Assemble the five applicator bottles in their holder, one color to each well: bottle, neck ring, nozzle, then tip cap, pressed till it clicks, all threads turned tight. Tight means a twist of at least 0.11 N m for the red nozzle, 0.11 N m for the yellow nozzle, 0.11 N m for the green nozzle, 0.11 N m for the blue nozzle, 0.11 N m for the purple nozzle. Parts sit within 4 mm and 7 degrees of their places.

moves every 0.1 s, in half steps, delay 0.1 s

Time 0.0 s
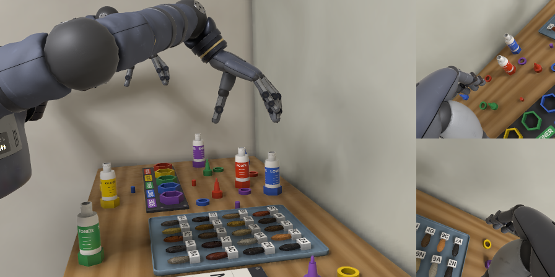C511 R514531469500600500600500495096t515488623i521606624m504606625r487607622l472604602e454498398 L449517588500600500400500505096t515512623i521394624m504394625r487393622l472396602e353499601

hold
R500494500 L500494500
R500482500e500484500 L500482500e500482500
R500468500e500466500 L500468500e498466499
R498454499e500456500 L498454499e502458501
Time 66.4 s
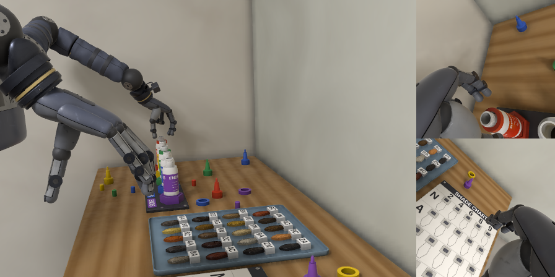C511 R458541387500600500597500525096t515488623i521606624m504606625r487607622l472604602e372496331 L458562628500600500424500435056t514489625i524418625m506418625r490459562l479461556e369474605

L561486421500540500500r500500502l500500503
L561494414500540500500r500500502
L557500413500538500500
L553506409498538499500
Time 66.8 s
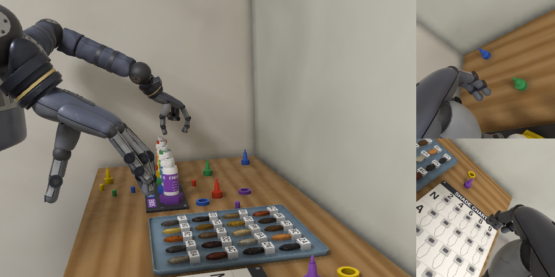C511 R459541387500600500597500525096t515488623i521606624m504606625r487607622l472604602e372496331 L470559611500600501408500460057t514489625i524418625m506417626r490460566l478461559e375479607

L549510407498538499500
L544514408500538500500
L539518406500538500500
L533522403498538499500
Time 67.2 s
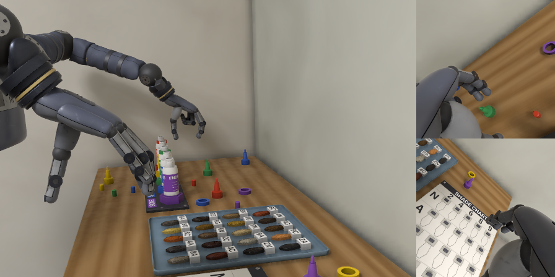C511 R459541387500600500597500525096t515488623i521606624m504606625r487607622l472604602e372496331 L480561591499600500401499488057t514489625i524418625m506417626r490460566l478461559e384490609

L528524401499538497500
L521528401501540498500
L517530401500540500500
L514534403500538500500
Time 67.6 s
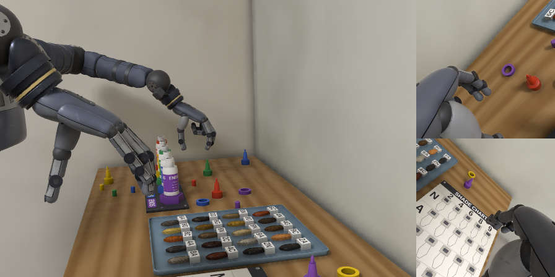C511 R459541387500600500597500525096t515488623i521606624m504606625r487607622l472604602e372496331 L486567569500600501402500517057t514489625i524418625m506417626r490460566l478461559e393502608

L513538404498538499500
L510546407498538499500
L507550417500538500500e545552479
L503554437500538500500e538540480
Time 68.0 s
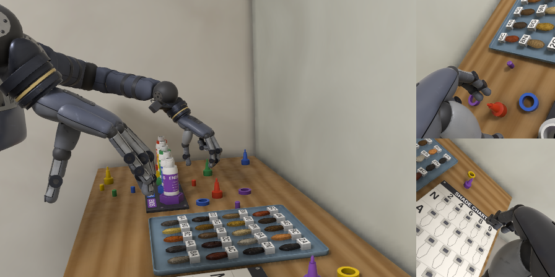C511 R459541387500600500597500525096t515488623i521606624m504606625r487607622l472604602e372496331 L489576549500600500411500545057t514489625i524418625m506417626r490460566l478461559e403515604

L503550458500536500500
L501530481500522500500
L500510496
L498500499
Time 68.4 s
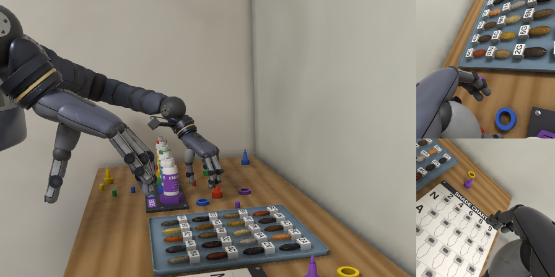C511 R459541387500600500597500525096t515488623i521606624m504606625r487607622l472604602e372496331 L489584541500600500422500562057t514489625i524418625m506417626r490460566l478461559e407519601

hold
L500504500t501496500i500504500m500505500
L500528500i500505500
L498552499t500496500i500505500m500506500
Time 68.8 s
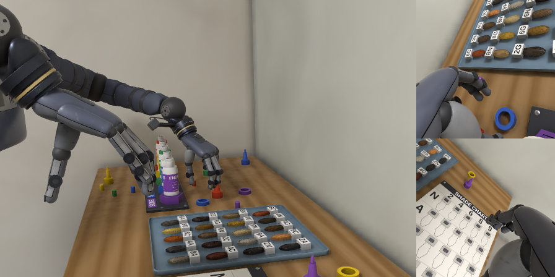C511 R459541387500600500597500525096t515488623i521606624m504606625r487607622l472604602e372496331 L489585541500600500422500562053t515487625i524419625m506420626r490460566l478461559e407520601

L498554499t500496500i500505500m500506500
L500540500t500496500i500505500m500506500
L500526500t500496500i500505500m500506500
L500516500t500496500i500505500m500506500
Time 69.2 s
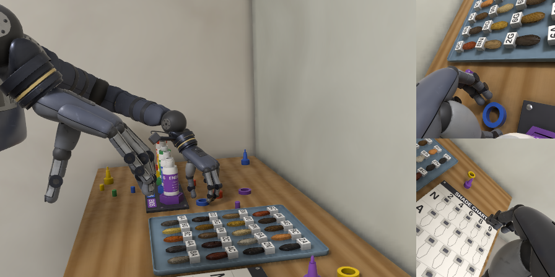C511 R459541387500600500597500525096t515488623i521606624m504606625r487607622l472604602e372496331 L489595541500600500422500562041t515483625i524426625m506427626r490460566l478461559e408524599

L500508500t500495500i500505500m500506500
Lt500495500i500505500m500506500
Lt500494500i500505500m500506500
Lt500499499i500505500m500501499
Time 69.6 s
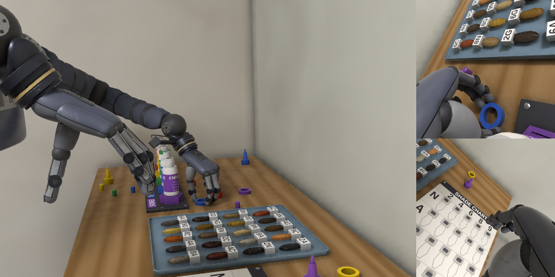C511 R458541387500600500597500525096t515488623i521606624m504606625r487607622l472604602e372496331 L489596541500600500421500562033t515480625i524432625m506433626r490460566l478461559e408525599

Lt500496499i500501500m500502499
Lt500490498i499502499m500504498r500500499
L497498501500498500500t501484497i499504499m500506498r500500497l501500498
L499468502500486500500t501481496i499506498m499508497
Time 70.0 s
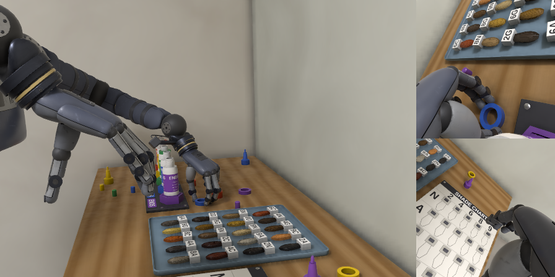C511 R458541387500600500597500525096t515488623i521606624m504606625r487607622l472604602e372496331 L489596541500600500421500562031t515480624i524433625m507434625r490460565l478461559e408524599

L499432502500474500500t501486498m499507498r500500497l501499497
L493404506500468500500t501488498i499505499r500500497
L483396515500466500500t501487498i499505499l501500498
L471400532500464500500t501485497i499506499m500508497r500500497l500500498
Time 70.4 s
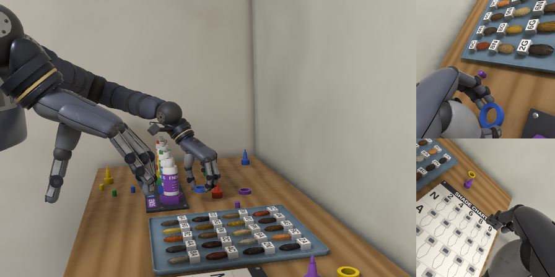C511 R459541387500600500597500525096t515488623i521606624m504606625r487607622l472604602e372496331 L488581542500600500411500546030t515479625i524433625m506434626r490460562l479460556e404517603

L459410546500464500500t500484497i499507498l500500498
L445426558499466502500r500499497l500500498
L438440566499466502500r500499497l500499498
L432456570500466500500l500499498
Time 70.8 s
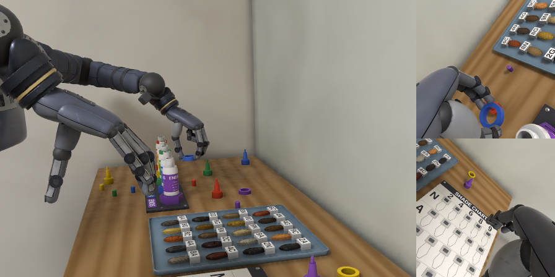C511 R459541387500600500597500525096t515488623i521606624m504606625r487607622l472604602e372496331 L478563553500600500402500521030t515478625i523434625m506434625r490460559l479460553e390498608

L433472568500466500500
L449496555499466502500t500489498i500504499m500506498r500499499l500499499
L467514536499470502500
L485514518500482500500r500499499
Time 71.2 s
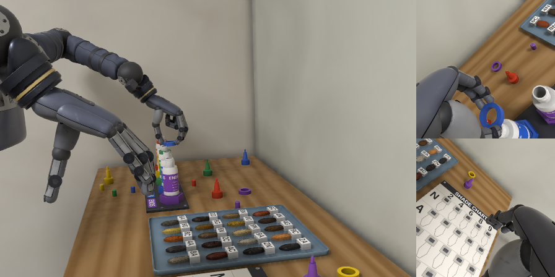C511 R458541387500600500597500525096t515488623i521606624m504606625r487607622l472604602e372496331 L465559566500600500400500496030t515479625i524433625m506434626r490459557l478459551e378482607

L497506507500492500500r500499499
hold
hold
hold
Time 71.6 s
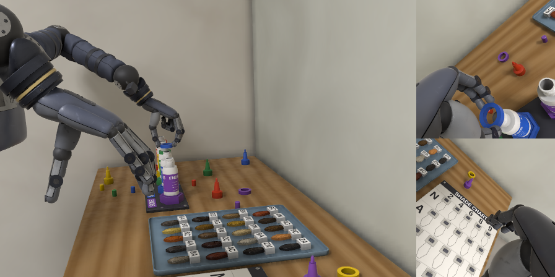C511 R459541387500600500597500525096t515488623i521606624m504606625r487607622l472604602e372496331 L465560567500600500401500490030t515479625i524433625m506434626r490458556l478458551e378481607

L501506498
L501510498
L498512499
L498512499
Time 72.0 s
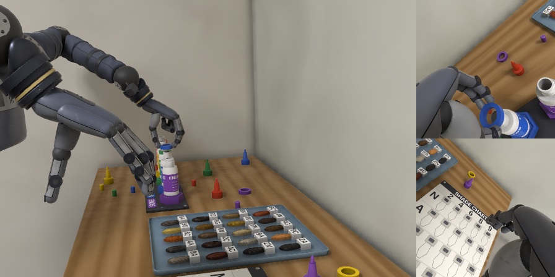C511 R459541387500600500597500525096t515488623i521606624m504606625r487607622l472604602e372496331 L465562567500600500401500490030t515479625i524433625m506434626r490458556l478458551e379482608

L498512499
L500512500
L500512500
L500510500
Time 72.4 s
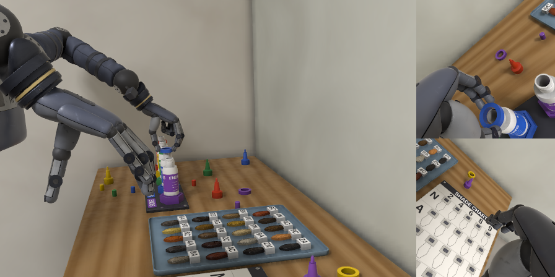C511 R459541387500600500597500525096t515488623i521606624m504606625r487607622l472604602e372496331 L464564567500600500401500490030t515479625i524433625m506434626r490458556l478458551e380483608

L500510500
L500512500
L500512500
L500510500
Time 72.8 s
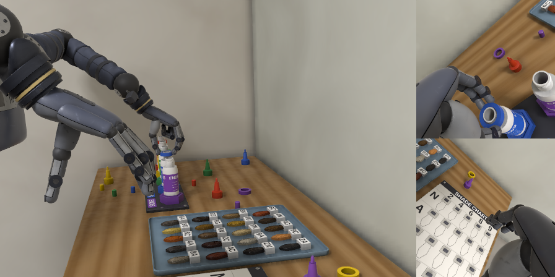C511 R459541387500600500597500525096t515488623i521606624m504606625r487607622l472604602e372496331 L464567567500600500401500490030t515479625i524433625m506434626r490458556l478458551e380485608

L500510500
L500512500
L500512500
hold
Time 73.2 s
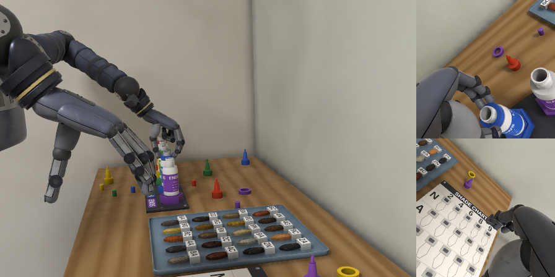C511 R459541387500600500597500525096t515488623i521606624m504606625r487607622l472604602e372496331 L464569567500600500401500490030t515479625i524433625m506434626r490458556l478458551e381486608

hold
L500502500t500491498i499503499m500505498
L500504500t500498500i500501500m500501500
Lt500501500i500499500m500499500
L499502502t500502500i500498500m500498500
L499496502t500503500i500496500m500496500
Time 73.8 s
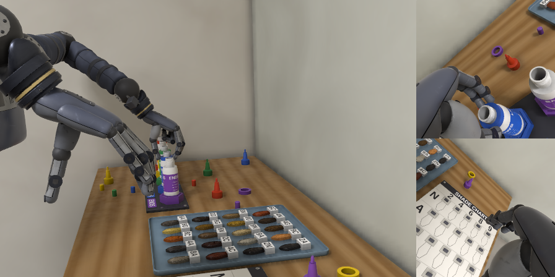C511 R459541387500600500597500525096t515488623i521606624m504606625r487607622l472604602e372496331 L464570567500600500401500490033t515480625i524432625m506432626r490458556l478458551e381486608

L502486501t500504500i500495500m500495500r500500501
L510468497t500511500i500487500m500486500r500502503l500500503
L520454497t500508500i500488500r500502506l500501504
L540454496500498500500t500504500r500501504l501503504
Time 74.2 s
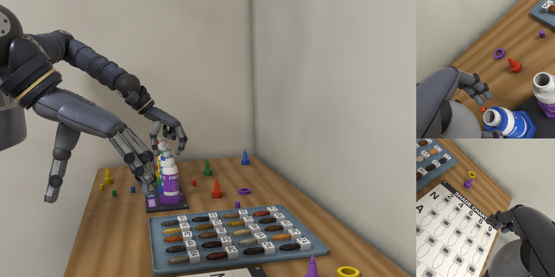C511 R459541387500600500597500525096t515488623i521606624m504606625r487607622l472604602e372496331 L466564567500600500401500490054t515489625i524420625m506420626r490459559l478459554e381485608

L562464494r500500503l501502504
L585482492r500500502l500500503
L602500492500498500500r500500502l500500503
L609518491r500500502e589604481
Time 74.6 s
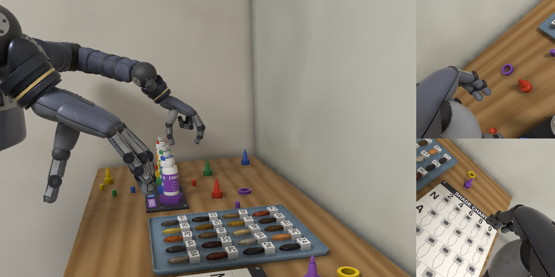C511 R459541387500600500597500525096t515488623i521606624m504606625r487607622l472604602e372496331 L483559565500600500401500489057t515489625i524417625m506417626r490460563l478460558e392500608

L607530490r500500502e589592470
L603540489501498498500r500500502l501500501e585576462
L598550491r500500502
L591562492503498499500
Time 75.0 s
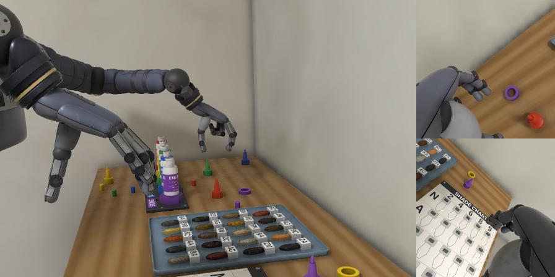C511 R459541387500600500597500525096t515488623i521606624m504606625r487607622l472604602e372496331 L506567563500600499401499487057t515489625i524417625m506417626r490460565l479461559e411518600

L582570493
L560574495501498498500
L537568497
L517544500
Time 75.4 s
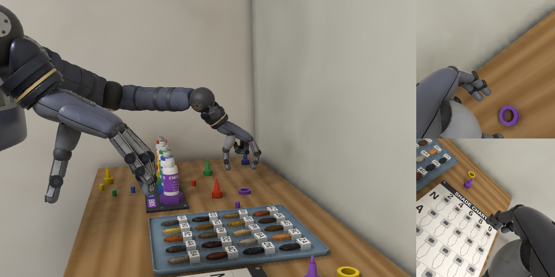C511 R459541387500600500597500525096t515488623i521606624m504606625r487607622l472604602e372496331 L519582561499600499401499486057t515489625i524417625m506417626r490460566l479461560e421528591

hold
hold
hold
L500528500t500496500i500505501m500505500
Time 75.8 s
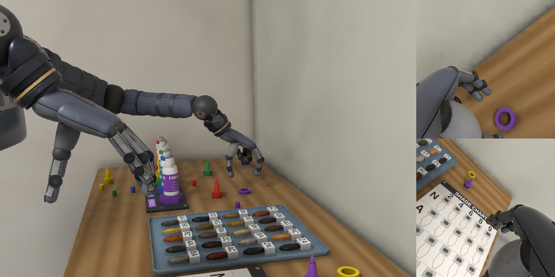C511 R459541387500600500597500525096t515488623i521606624m504606625r487607622l472604602e372496331 L520584562500600500401500486057t515489625i524417625m506417626r490460566l479461560e422529591

L502554501i500505501
L500556500t500496500i500505500m500505500
L499540502t500496500i500506500m500505500
L500526500t500496500i500507500m500505500
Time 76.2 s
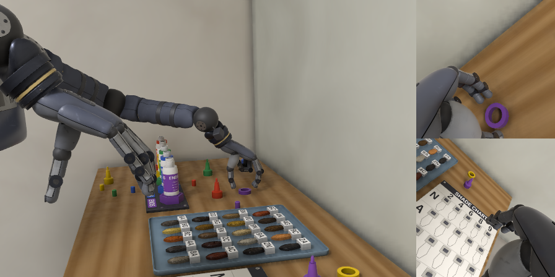C511 R459541387500600500597500525096t515488623i521606624m504606625r487607622l472604602e372496331 L520595562500600500401500486046t515485625i524424626m506424626r490460566l479461560e422533588

L500516500t500496500i500506500m500506500
L500508500t500495500i500507500m500506500
Lt500495500i500507500m500506500
Lt500494500i500507500m500506500
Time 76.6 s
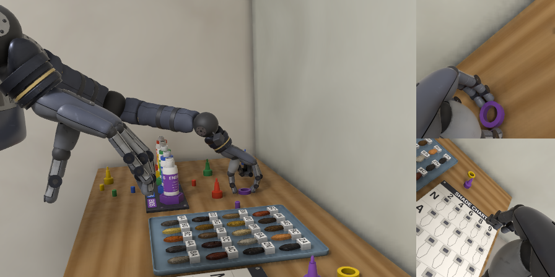C511 R458541387500600500597500525096t515488623i521606624m504606625r487607622l472604602e372496331 L520596561500600500401500486035t515481625i524432626m506431626r490460566l479461560e422534588

Lt500493499i500508499m500506499
Lt500499499i499503499m500506499
Lt501492499i499505499m500502499
L496500500t501485497i498506498m500503498r500500497l500500498
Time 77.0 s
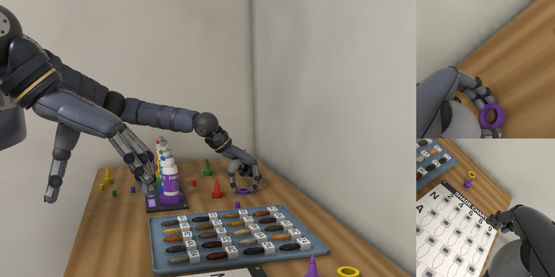C511 R459541387500600500597500525096t515488623i521606624m504606625r487607622l472604602e372496331 L520596561500600500401500486031t515481625i524435626m506435626r490460566l479461560e422534588

L490472498502504501500t502480496i499509498m500505498
L482438495500510500500r500500497l501500497e489464528
L464416488500512500500t502485497r500500497
L444414483500514500500t501487498i498508498l501500498
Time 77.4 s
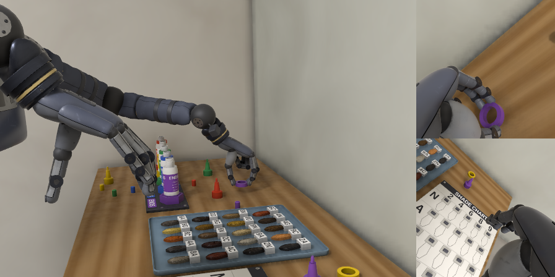C511 R459541387500600500597500525096t515488623i521606624m504606625r487607622l472604602e372496331 L516586560500600500400500492029t515478624i525434626m506434626r490460562l479461557e419528593

L430422477500514500500t501488498r500500497l500500498
L421430476499512502500t502486497r500500497l500500498
L416438474499512502500t502484496i499509497m500507497l500500498
L414444473499514502500t502483496r500499497l500500498
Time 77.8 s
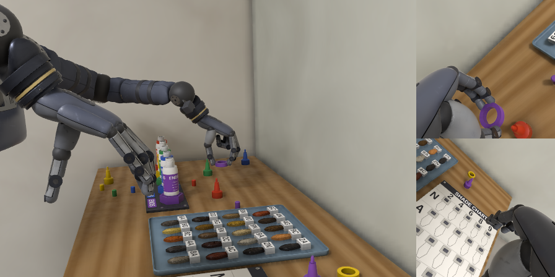C511 R459541387500600500597500525096t515488623i521606624m504606625r487607622l472604602e372496331 L500570555501600500400501501029t515479624i524434626m506434625r491460559l479461554e408518601

L408452471499514502500l500499498
L405458469499514502500r499499498
L405464468499514502500
L409474469499514502500r499499499l500499499
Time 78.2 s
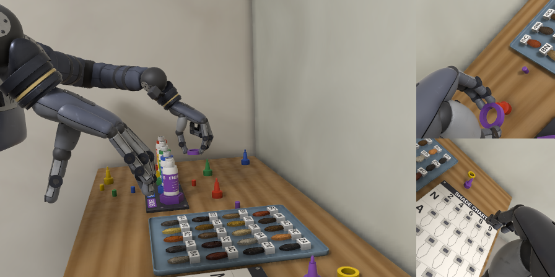C511 R459541387500600500597500525096t515488623i521606624m504606625r487607622l472604602e372496331 L480561549501600501401500512029t515479624i525435626m507434625r490459557l479460552e397505607

L424490475499512502500
L444506483497512501500
L471508491t502486497i498508498m499506498r500498499l500499499
Lt502488498i498507498m499504498
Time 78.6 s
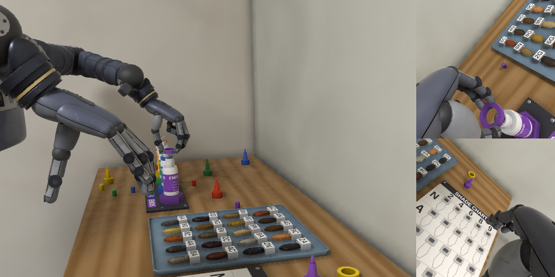C511 R458541387500600500597500525096t515488623i521606624m504606625r487607622l472604602e372496331 L468560545500600500402500519029t515479624i525435626m506434625r490458556l478459551e389497608

hold
Lm500504499
Lt501488498
L500504500
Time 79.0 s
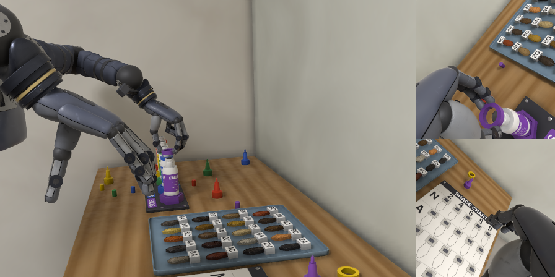C511 R459541387500600500597500525096t515488623i521606624m504606625r487607622l472604602e372496331 L468560545500600500402500519030t515479624i524434626m506434625r490457555l478458551e390497608

L500510500
L500514500
L503512499
L501512498
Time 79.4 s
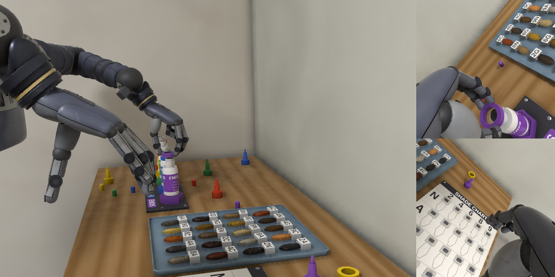C511 R459541387500600500597500525096t515488623i521606624m504606625r487607622l472604602e372496331 L468563545500600500402500519030t515479624i524434626m506434625r490457555l478458551e390498608

L500512500
L500510500
L500510500
L500512500
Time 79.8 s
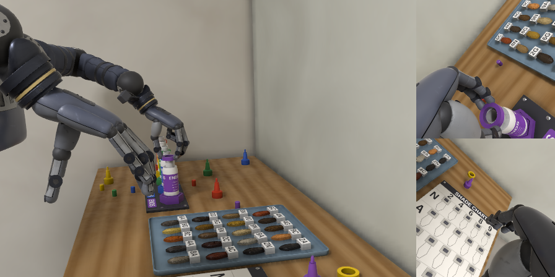C511 R459541387500600500597500525096t515488623i521606624m504606625r487607622l472604602e372496331 L468565545500600500402500519030t515479624i524434626m506434625r490457555l478458551e391499608

L500512500
L500512500
L500510500
L500510500
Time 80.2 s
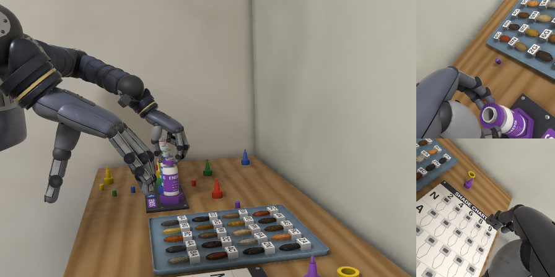C511 R459541387500600500597500525096t515488623i521606624m504606625r487607622l472604602e372496331 L468568545500600500402500519030t515479624i524434626m506434625r490457555l478458551e391500608

L498512499
L498512499
hold
Lt500487498
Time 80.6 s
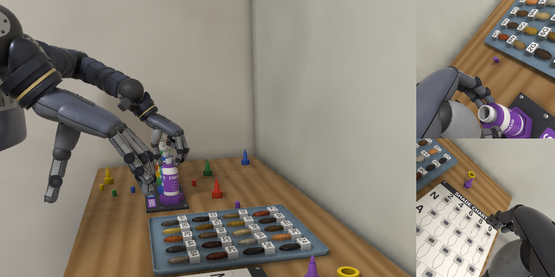C511 R459541387500600500597500525096t515488623i521606624m504606625r487607622l472604602e372496331 L468570544500600500402500520030t515479625i524435626m506434625r490457555l478458551e391501608

Lt500486497m500505498
Lt500484497i499508498m500506498
Lt501483497
Lt501486497i499507498m500505498
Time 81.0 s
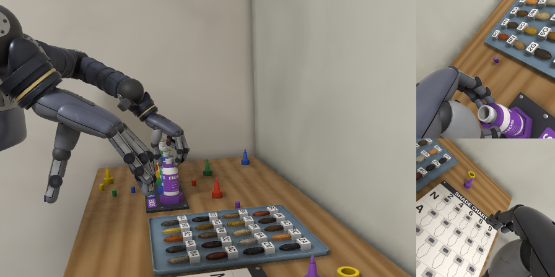C511 R459541387500600500597500525096t515488623i521606624m504606625r487607622l472604602e372496331 L468570544500600500402500519029t514479624i524435626m506434625r490457555l478458551e391501608

L501502503t501495499i499503499m500502499
L501504503t500501500i500499500m500499500
Lt500502500i500498500m500498500
L500502500t500503500i500497500m500497500
L500496500t500504500i500496500m500496500
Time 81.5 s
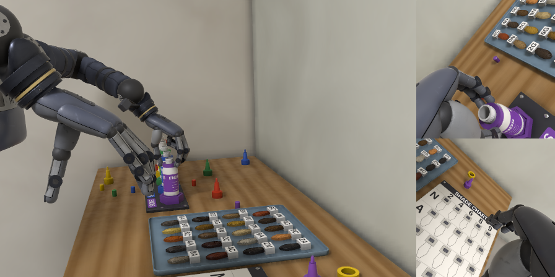C511 R459541387500600500597500525096t515488623i521606624m504606625r487607622l472604602e372496331 L468570545500600500402500519033t514481624i524433626m506432625r490457555l478458551e391501608

L501488498t501510500i500486500m500488500r500501502l500501501
L503474493500502500500t501508500i500486500m500486500r500502506l501502505
L507464483500504500500t501504500r500502505l500502504
L512466468500506500500r500502507l501502506
